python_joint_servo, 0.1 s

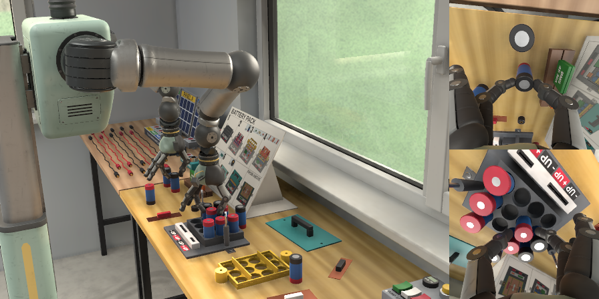R joints 84 3 -119 94 -61 -7 46, 419 20 77, -1 0 -100, -70 71 0, 38, tips 0 -29 145, 23 86 141, 0 26 147, -23 88 140. L joints 86 65 -122 103 -54 -10 -55, 424 401 70, 1 0 -100, 100 0 1, 27, tips 0 23 145, 23 -98 133, 0 -21 146, -23 -98 133. Torso joints 802. Base. Camera -126 -1478 754, 35 89 -29, 92 -38 -4
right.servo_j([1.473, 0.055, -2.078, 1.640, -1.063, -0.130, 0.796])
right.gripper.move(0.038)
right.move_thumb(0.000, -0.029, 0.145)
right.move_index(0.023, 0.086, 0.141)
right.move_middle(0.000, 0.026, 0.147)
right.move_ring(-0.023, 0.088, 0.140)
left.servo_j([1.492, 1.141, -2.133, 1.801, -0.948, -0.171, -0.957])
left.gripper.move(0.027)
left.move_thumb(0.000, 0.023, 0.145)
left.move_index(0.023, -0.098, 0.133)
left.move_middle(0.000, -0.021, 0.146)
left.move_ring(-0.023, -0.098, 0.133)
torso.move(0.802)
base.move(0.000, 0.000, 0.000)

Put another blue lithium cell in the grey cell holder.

right.servo_j([1.480, 0.058, -2.072, 1.652, -1.069, -0.129, 0.803])
right.gripper.move(0.037)
right.move_thumb(0.000, -0.028, 0.145)
right.move_index(0.023, 0.101, 0.131)
right.move_middle(0.000, 0.027, 0.147)
right.move_ring(-0.023, 0.097, 0.134)
left.servo_j([1.498, 1.143, -2.131, 1.806, -0.955, -0.171, -0.954])
left.gripper.move(0.012)
left.move_thumb(0.000, 0.013, 0.141)
left.move_index(0.023, -0.091, 0.138)
left.move_middle(0.000, -0.005, 0.141)
left.move_ring(-0.023, -0.092, 0.138)
